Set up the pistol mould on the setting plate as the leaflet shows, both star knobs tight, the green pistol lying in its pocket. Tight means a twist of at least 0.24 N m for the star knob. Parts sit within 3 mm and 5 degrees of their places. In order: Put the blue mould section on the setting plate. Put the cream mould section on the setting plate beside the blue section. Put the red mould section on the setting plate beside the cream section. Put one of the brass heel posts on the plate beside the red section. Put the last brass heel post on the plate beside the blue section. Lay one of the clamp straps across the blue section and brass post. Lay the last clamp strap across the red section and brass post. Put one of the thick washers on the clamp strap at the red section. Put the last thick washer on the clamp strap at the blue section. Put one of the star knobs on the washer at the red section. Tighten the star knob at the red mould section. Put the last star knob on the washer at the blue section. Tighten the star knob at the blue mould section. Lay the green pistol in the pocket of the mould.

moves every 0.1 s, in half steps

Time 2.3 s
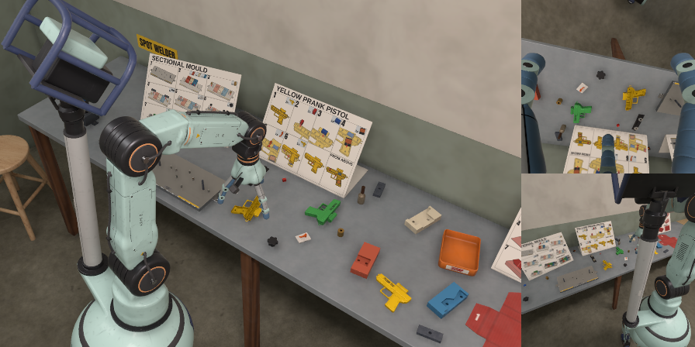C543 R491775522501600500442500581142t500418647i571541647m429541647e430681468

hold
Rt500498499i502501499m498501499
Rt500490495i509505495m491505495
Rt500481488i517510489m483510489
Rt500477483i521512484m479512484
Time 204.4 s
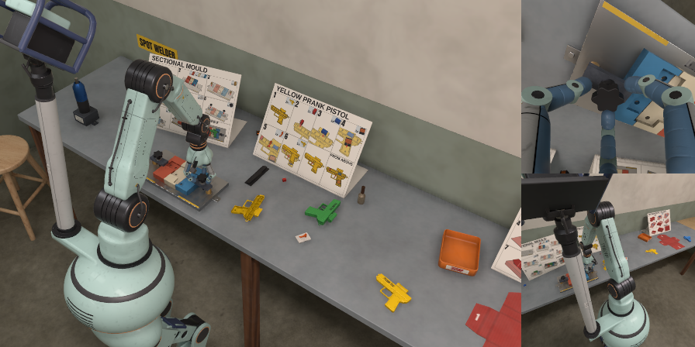C543 R446836609501600501417500556043t500470647i526515647m474515646e423703564

R500500500499396499500
R500500500499396499500
R500500500500396500500
R500500500500396500500t500503500i497499500m501499500
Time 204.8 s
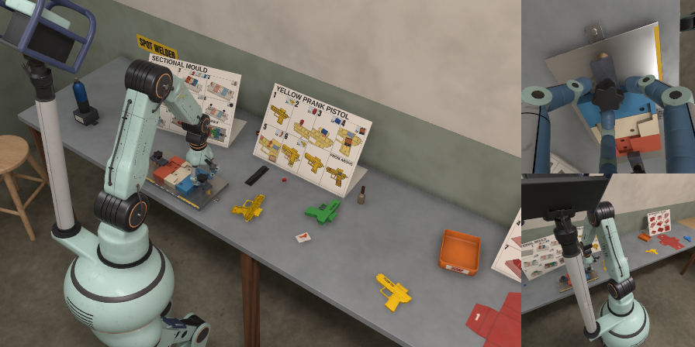C543 R446837609501600500402501480043t500470647i526515647m474515646e423703564

R500500500500396500500t500506500i495498500m504498500
R500500500500396500500
R501500499500422500500t500506500i495497500m504498500
R500500500500468500500t500501500i495497500m504498501
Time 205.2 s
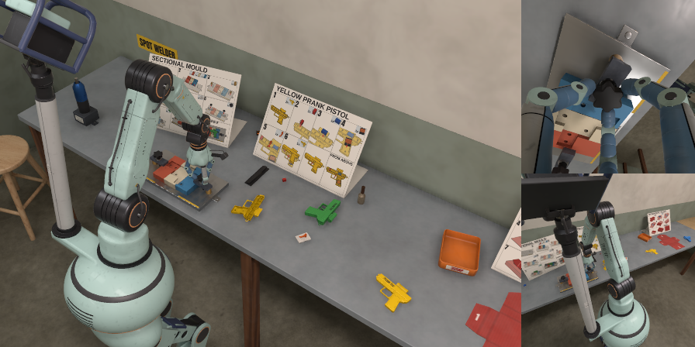C543 R446836609501600500439501421034t500475647i521513647m478513646e423703564

Ri495497500m504498500
R499500499500500500500t500505498i497498498m503498498
Rt500510497i492495496m507496497
Rt500511496i490494495m509495496
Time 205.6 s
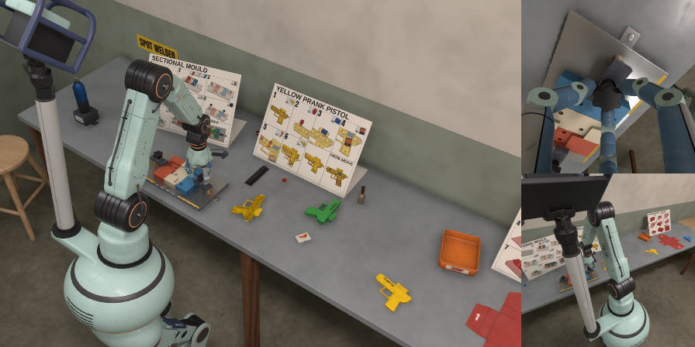C543 R446836609501600500442501419031t500476647i520511647m479512646e423703564

R500500500500532500500t500513495i487493494m512494495
R499500499500580500500t500513494i485491492m513492493
R499500499500608500500t500514494
R499500499500616500500i484491492m514491493
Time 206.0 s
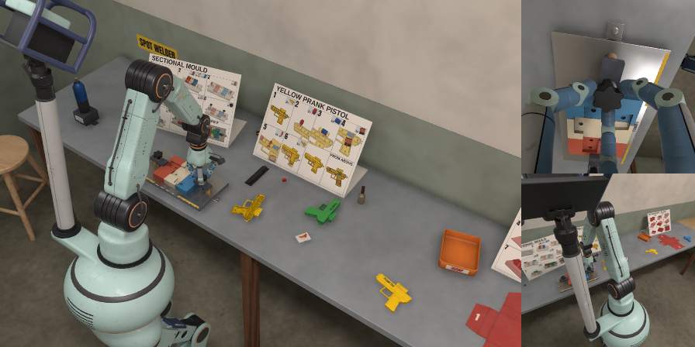C543 R446837609501600500410501457030t500477647i519511646m480512646e423703564

R500500500500620500500t500516493i482490491m516490492
R500500500500618500500t500517493i481489490m517490491
R500500500500616500500
R500500500500618500500t500516493m517489491
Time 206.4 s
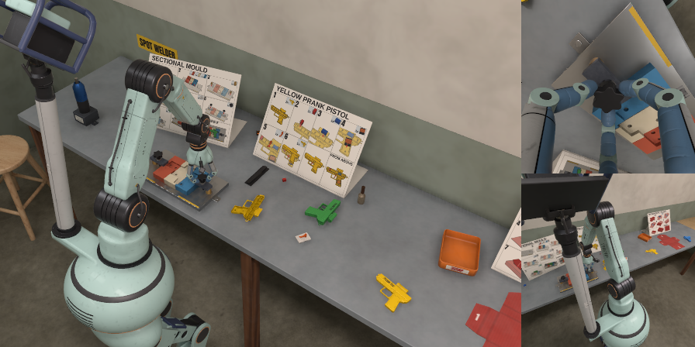C543 R446837609501600500410501543029t500478647i519512646m480512646e423703564

R500500500501620501500
R500500500501620501500
R500498500500620500500
R500500500500618500500
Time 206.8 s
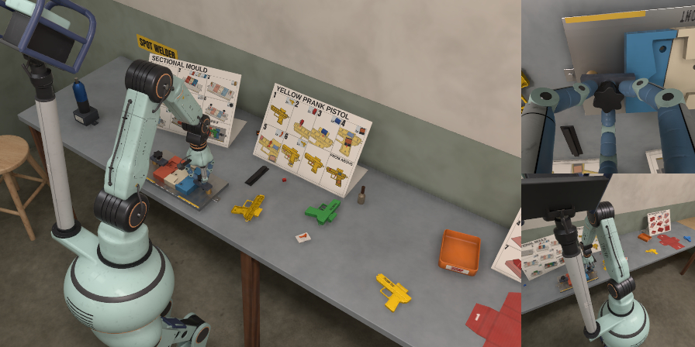C543 R446837609501600500478500598029t500478647i519512646m480512646e423703564

R500500500500618500500
R501498499500618500500
R501500499500620500500
R501500499501620499500
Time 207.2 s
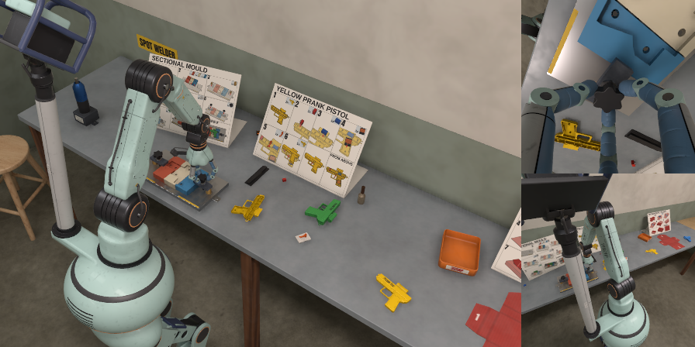C543 R446837609501600500564500577029t500478647i519512646m480512646e423704564

R501498499501616499500
R501500499501618501500
R501500499501618501500
R500500497500620500500
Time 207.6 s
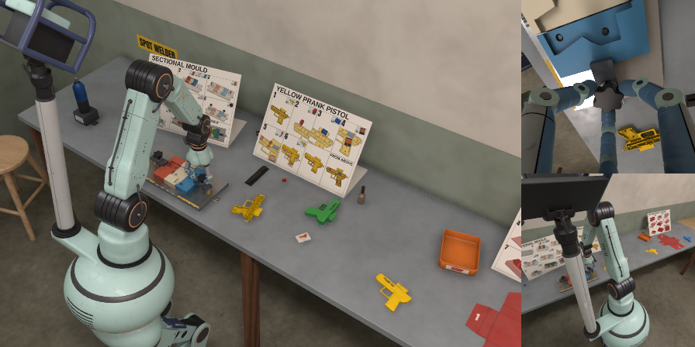C543 R446837609500600500599500511029t500478647i519511646m480512646e423704564

R500500497500620500500
R500500497500620500500
R500500497500620500500
R500500497500616500500
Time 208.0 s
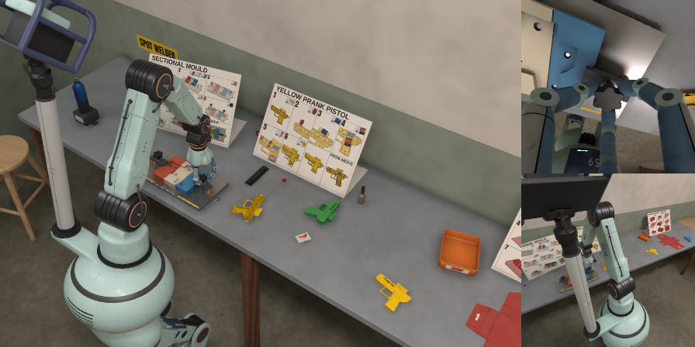C543 R446837610501600501560500420029t500478647i519511646m480512646e423704564

R500500497500616500500
R499500499500616500500t500515493i482489490m516489491
R499500499500584500500t500507497i491495496m508495496
Rt500499500i500500501m500500501
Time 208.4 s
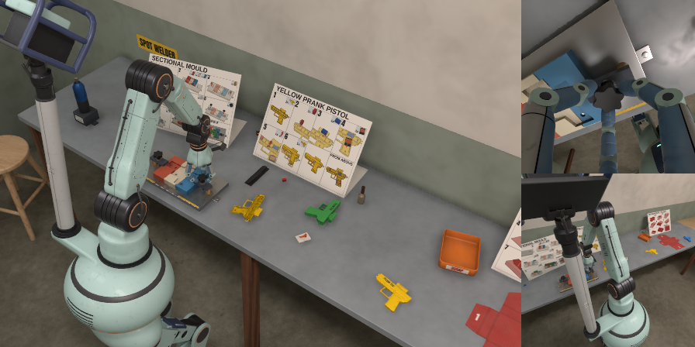C543 R446837609501600501486501401030t500477647i520511646m480512646e423703564

R499500499500500500500t500498500i502501500m498501500
R499500499500486500500t500496500i503502500m496502500
R500500500500458500500t500494499i505504499m494503499
R500500500500418500500m496502500
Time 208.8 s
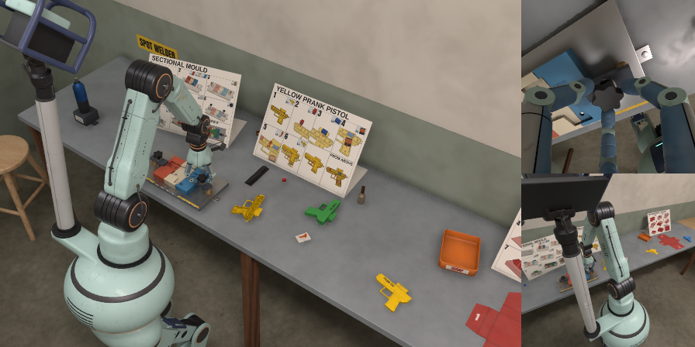C543 R446837609501600501499501400039t500472647i523513647m476514646e423703564

R500500500499392499500t500498500i503502500
R500500500499386499500
R500500500500384500500
R500500500499386501500
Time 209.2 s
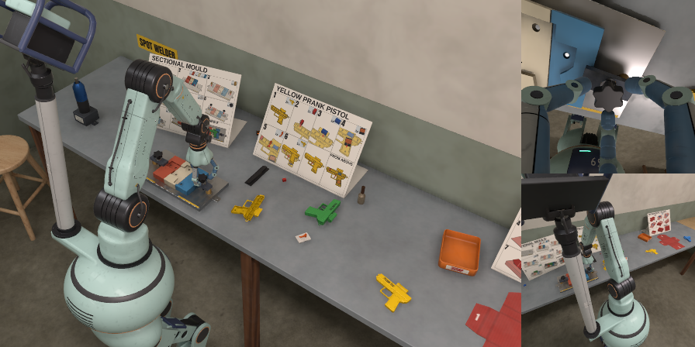C543 R445837609501600500575500433044t500470647i526515646m474515646e423703564

R500500500500384500500
R501500501500384500500
R500500500500384500500
R500500500500386500500
